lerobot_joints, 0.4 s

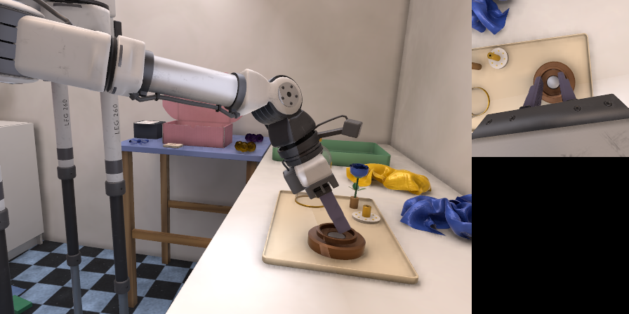R joints 49 89 -101 109 -113 54 38, 806 106 51, 45 27 -85, 51 -86 0, 31. Torso joints 635. Camera 954 -413 263, -56 80 -21, 82 58 3
{"j1.pos": 48.6, "j2.pos": 89.3, "j3.pos": -100.6, "j4.pos": 109.2, "j5.pos": -113.1, "j6.pos": 54.0, "j7.pos": 38.3, "grip.pos": 28, "t1.pos": 635.4}

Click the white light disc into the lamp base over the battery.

{"j1.pos": 38.9, "j2.pos": 89.7, "j3.pos": -98.5, "j4.pos": 103.8, "j5.pos": -107.8, "j6.pos": 54.3, "j7.pos": 30.9, "grip.pos": 32, "t1.pos": 635.3}
